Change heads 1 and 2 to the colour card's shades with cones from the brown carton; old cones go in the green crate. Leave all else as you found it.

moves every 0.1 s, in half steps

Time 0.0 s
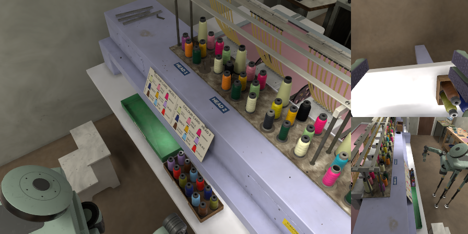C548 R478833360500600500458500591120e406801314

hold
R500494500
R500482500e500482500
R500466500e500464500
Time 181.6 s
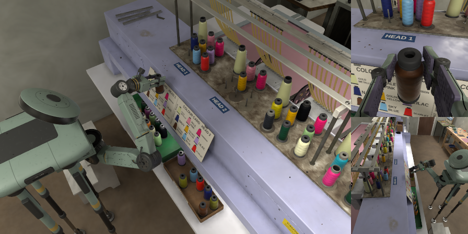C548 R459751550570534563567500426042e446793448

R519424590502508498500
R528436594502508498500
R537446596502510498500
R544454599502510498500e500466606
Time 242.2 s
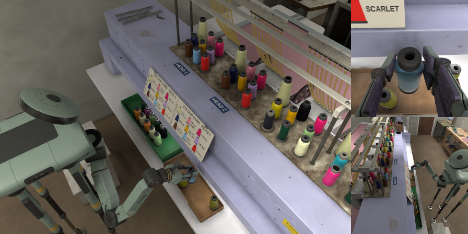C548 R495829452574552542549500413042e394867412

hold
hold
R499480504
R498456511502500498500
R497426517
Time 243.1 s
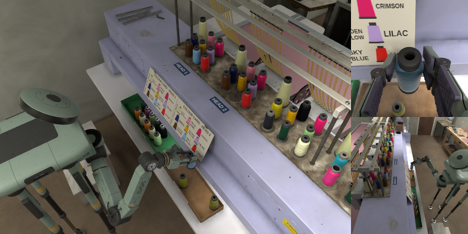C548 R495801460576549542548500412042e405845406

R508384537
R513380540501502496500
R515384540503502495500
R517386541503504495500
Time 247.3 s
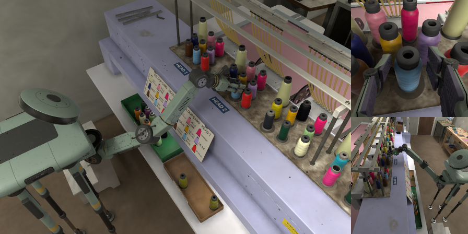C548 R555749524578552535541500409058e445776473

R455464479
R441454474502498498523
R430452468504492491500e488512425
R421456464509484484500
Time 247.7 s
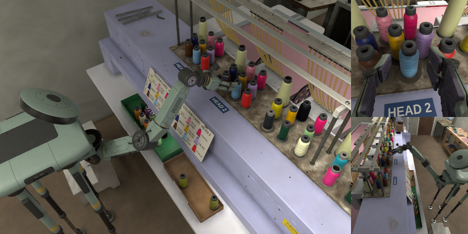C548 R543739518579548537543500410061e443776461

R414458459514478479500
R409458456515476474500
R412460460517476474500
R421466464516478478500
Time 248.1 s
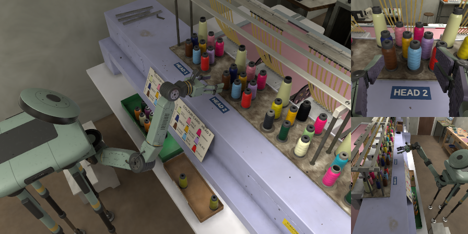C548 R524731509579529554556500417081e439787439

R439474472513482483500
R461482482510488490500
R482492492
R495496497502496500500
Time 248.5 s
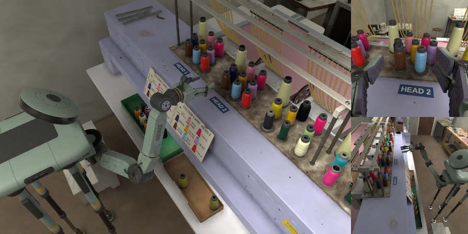C548 R514727505576517562563500422081e437794432

hold
R500500502
hold
hold
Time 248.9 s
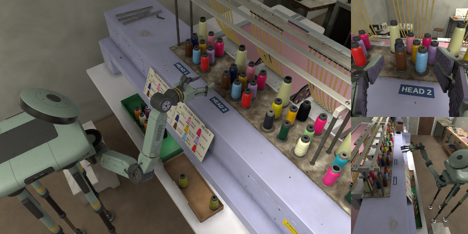C548 R514726505576517563564500423081e437794433

hold
hold
hold
hold
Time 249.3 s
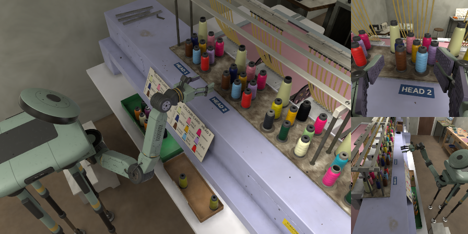C548 R514726505576517563564500423081e437794433

hold
hold
hold
hold
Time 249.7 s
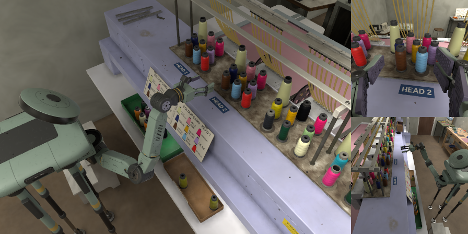C548 R514726505576517563564500423081e437794433

done
